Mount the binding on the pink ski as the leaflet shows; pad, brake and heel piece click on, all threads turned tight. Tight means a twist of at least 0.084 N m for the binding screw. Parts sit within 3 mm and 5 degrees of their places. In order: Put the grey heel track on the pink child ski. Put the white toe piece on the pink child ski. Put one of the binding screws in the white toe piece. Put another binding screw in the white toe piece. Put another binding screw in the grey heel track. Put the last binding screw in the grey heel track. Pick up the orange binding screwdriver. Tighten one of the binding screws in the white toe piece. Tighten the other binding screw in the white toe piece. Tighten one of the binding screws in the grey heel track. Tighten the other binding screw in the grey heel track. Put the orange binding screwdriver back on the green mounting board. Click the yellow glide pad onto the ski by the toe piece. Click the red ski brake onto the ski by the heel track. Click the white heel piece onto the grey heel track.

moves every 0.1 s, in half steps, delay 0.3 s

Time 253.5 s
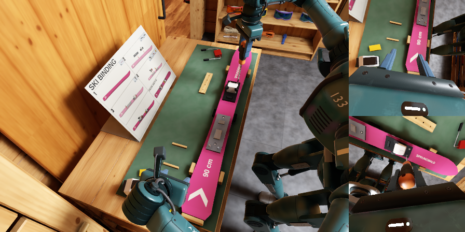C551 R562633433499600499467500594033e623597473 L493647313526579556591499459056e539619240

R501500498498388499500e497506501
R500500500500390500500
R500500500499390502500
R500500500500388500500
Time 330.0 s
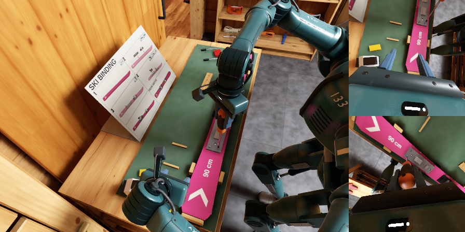C551 R529634349498600499444500583033e570581414 L494647313526579556591499459056e539619240

R501500498500390500500
R501500498500388500500
R500500500500390500500
R500500500500390500500
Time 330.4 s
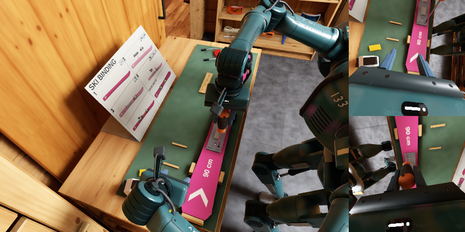C551 R529634349500600498401500516033e568586415 L493647313526579556591499459056e539619240

R502500501500390500500
R503502499500396500500
R501508498500418500500
R500514500500448500500
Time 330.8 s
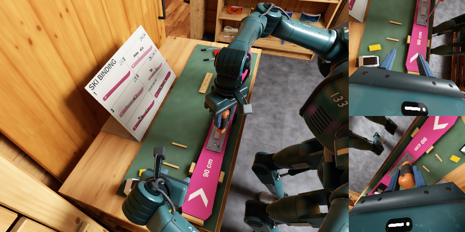C551 R529634349501600498421499438033e566591415 L493647313526579556591499459056e539619240

R500512500500474500500
hold
hold
hold
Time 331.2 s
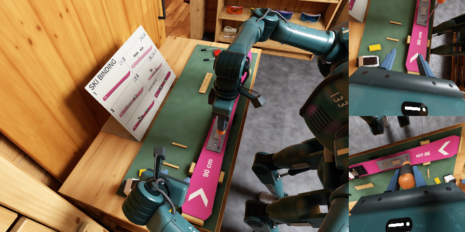C551 R529635349502600499463499407033e565594414 L493647313526579556591499459056e539619240

hold
R500506500500546500500
R500506500500590500500e506484505
R500506500500610500500
R498506499500610500500
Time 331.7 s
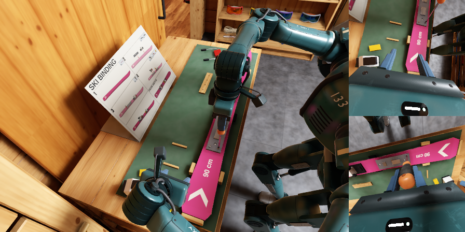C551 R529635349502600499462499408033e565594414 L494647313526579556591499459056e539619240

R497506501500608500500
R497506501500610500500
R499506502500612500500
R499506502500610500500
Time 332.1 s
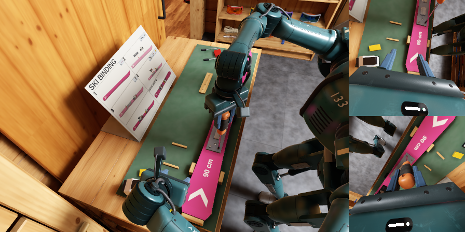C551 R529635349501600498408500461033e566591415 L494647313526579556591499459056e539619240

R499506502500610500500
R497506501500610500500e510474494
R500506500500610500500
R500506500500612500500
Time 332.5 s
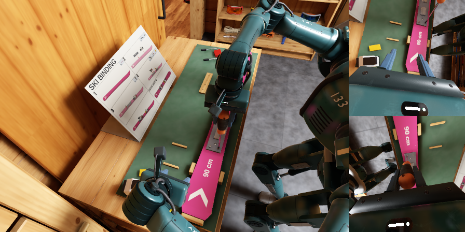C551 R529635349499600498409500540033e567587415 L494647313526579556591499459056e539619240

R500506500500610500500
R499506502501610498500
R500506500501610498500
R500506500500612500500
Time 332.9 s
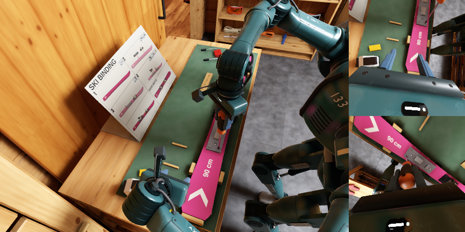C551 R529635349499600499466501594033e570582414 L494647313526579556591499459056e539619240

R500506500500612500500e512470484
R500506500501610498500
R500506500501612498500
R502506501500612500500
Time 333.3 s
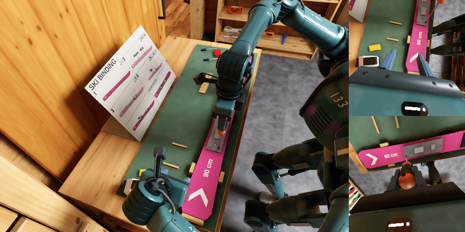C551 R529635350499600500543501590033e572577412 L494647313526579556591499459056e539619240

R503506499500610500500
R501506498501610498500
R501506498501612498500
R501504498500600500500
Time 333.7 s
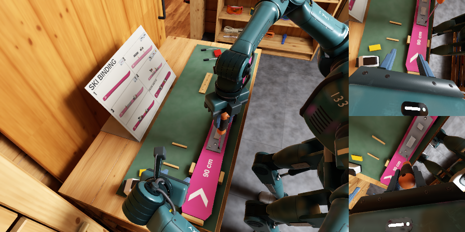C551 R530635350500600500595500531033e575571408 L494647313526579556591499459056e539619240

R500496500500550500500
R500490500500490500500
R499490502500440500500
R500494500500408500500
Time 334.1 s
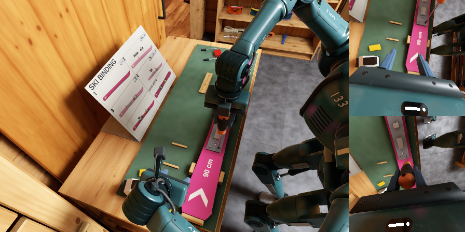C551 R530635349501600500592499460033e578566404 L494647313526579556591499459056e539619240

R498498499500392500500
R497500501500390500500
R499500502500390500500
R500500500499390502500
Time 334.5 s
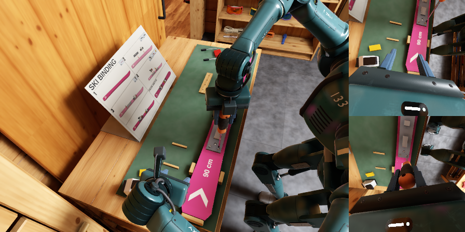C551 R530634349500600501600499509033e577568406 L494647313526579556591499459056e539619240

R500500500499390502500
R498500499500392500500
R498500499500390500500
R498500499500390500500
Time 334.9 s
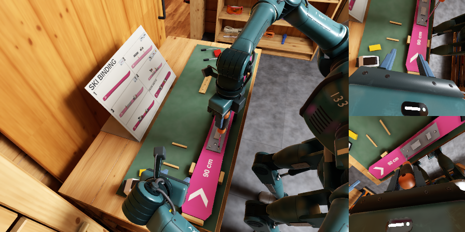C551 R529634349499600500561500580033e573574410 L493647313526579556591499459056e539619240

R500500500500390500500e492520507
R501500498500390500500
R501500498499390502500
R500500500499390502500
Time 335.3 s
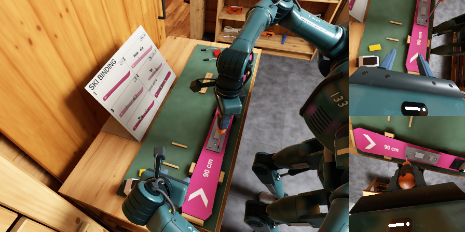C551 R529634349499600499482500598033e570580413 L493647313526579556591499459056e539619240

R500500500500392500500
R501500498500392500500
R501500498500388500500
R501500498500390500500
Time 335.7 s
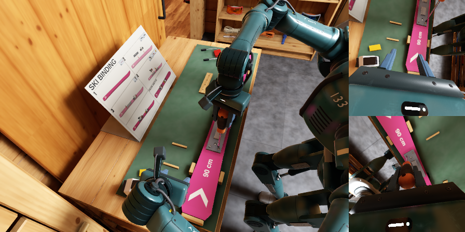C551 R529634349499600498416500554033e568584415 L493647313526579556591499459056e539619240

R500500500500388500500
R502502501500390500500
R502500501500388500500
R503502499500394500500
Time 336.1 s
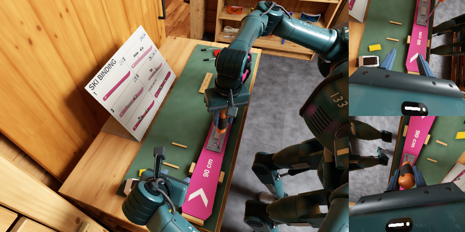C551 R529634349500600497403500475033e566589415 L493647313526579556591499459056e539619240

R501508498500418500500
R500514500500450500500
R500510500500474500500
R500506500
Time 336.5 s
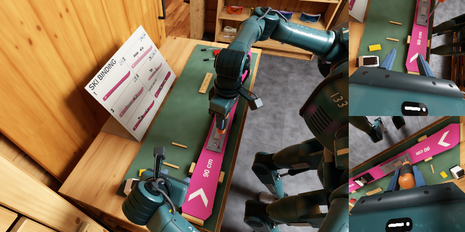C551 R530634349502600498449499414033e565594415 L493647313526579556591499459056e539619240

hold
hold
R500506500500546500500
R500506500500590500500e506484505
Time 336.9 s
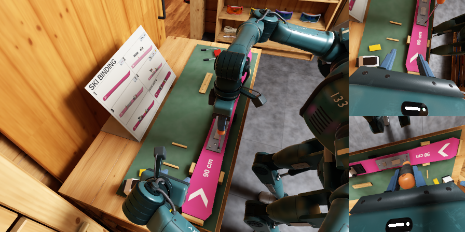C551 R529635349502600498465499406033e565595414 L494647313526579556591499459056e539619240

R498506499500608500500
R498506499500612500500
R498506499500612500500
R497506501500610500500
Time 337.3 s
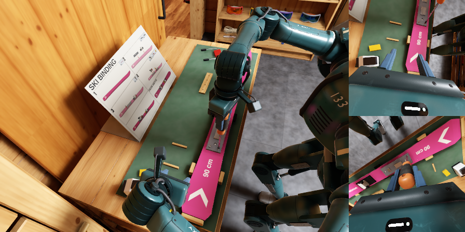C551 R530635349501600498430499428033e565593415 L494647313526579556591499459056e539619240

R497506501500610500500
R499506502500612500500
R499506502500610500500
R499506502500610500500e508476497
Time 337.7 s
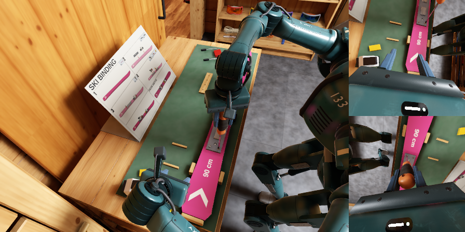C551 R529635349500600498400500501033e566590415 L494647313526579556591499459056e539620240

R500506500500610500500
R500506500500612500500
R500506500501612498500
R500506500501610498500
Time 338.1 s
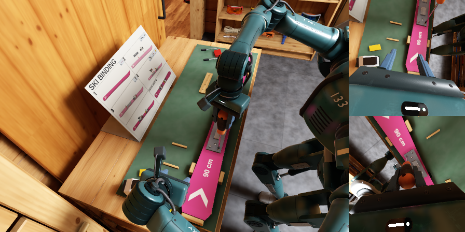C551 R529636349499600498431500573033e568586415 L494647313526579556591499459056e539619240

R500506500500610500500e512474490
R500506500500608500500
R500506500500608500500
R500506500500610500500
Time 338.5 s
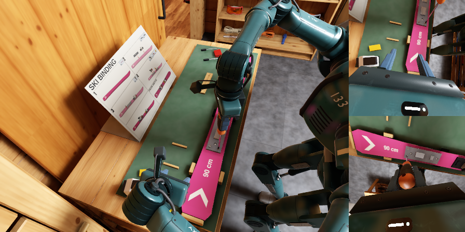C551 R529636349499600500506500600033e570581413 L494647313526579556591499459056e539619240

R500506500500612500500
R500506500500612500500
R500506500500610500500e516472481
R501506498500610500500
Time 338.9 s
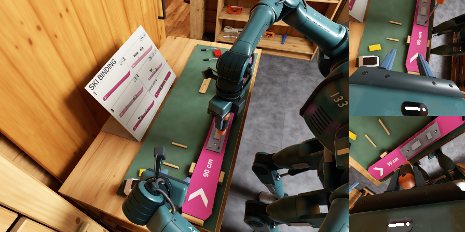C551 R529636349499600501576500565033e572575411 L494647313526579556591499459056e539619240

R501506498501610498500
R500504500501602498500
R500498500500552500500
R500490500500490500500
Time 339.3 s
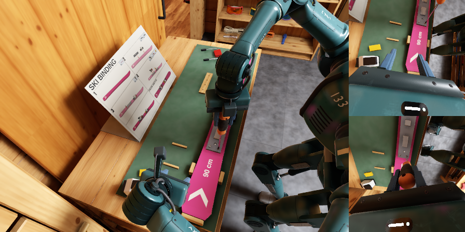C551 R530636349500600501600500491033e576570407 L494647313526579556591499459056e539619240

R500488500500438500500
R499494502498406499500
R499500502500394500500
R497500501499390502500
